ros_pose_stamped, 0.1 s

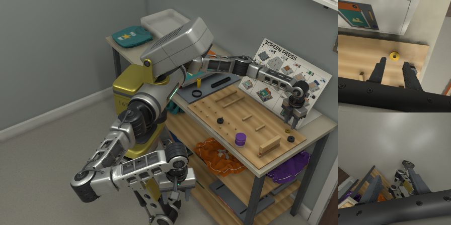R 299 -389 1056, 0 0 -100, -83 -56 0, 60. L 563 345 862, 0 0 -100, 81 -59 0, 38. Base. Camera 578 -1029 2051, -32 68 -66, 91 42 -1
right_pose: {position: {x: 0.2987, y: -0.3892, z: 1.0558}, orientation: {x: 0.882, y: -0.471, z: -0.001, w: 0.001}}
right_gripper: {position: 0.0598}
left_pose: {position: {x: 0.5628, y: 0.3449, z: 0.8625}, orientation: {x: -0.892, y: -0.453, z: 0.000, w: 0.001}}
left_gripper: {position: 0.0376}
base: {forward: 0.0000, left: 0.0000, turn_left: 0.000}

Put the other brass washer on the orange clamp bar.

right_pose: {position: {x: 0.2984, y: -0.3892, z: 1.0559}, orientation: {x: 0.882, y: -0.471, z: -0.001, w: 0.001}}
left_pose: {position: {x: 0.5628, y: 0.3449, z: 0.8514}, orientation: {x: -0.891, y: -0.453, z: 0.000, w: 0.001}}
